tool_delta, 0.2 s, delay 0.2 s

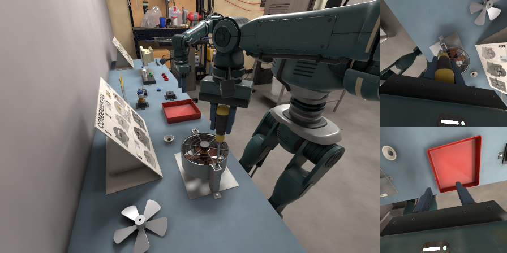R -43 326 837, 0 100 1, -30 -1 95, 58. L 79 249 368, -1 100 -2, -92 0 40, 29. Base. Camera 508, 0 56 83, 100 0 0

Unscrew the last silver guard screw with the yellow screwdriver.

R500500500 L499500503501499462471 B500500500
